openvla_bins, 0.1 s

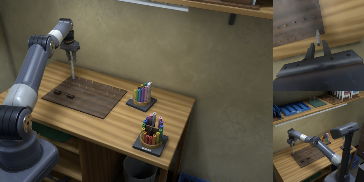R -393 -193 1505, -1 77 64, -93 -24 28, 28. Base. Camera 831, 5 -83 -55

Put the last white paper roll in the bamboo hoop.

128 128 128 129 128 128 27 128 128 128
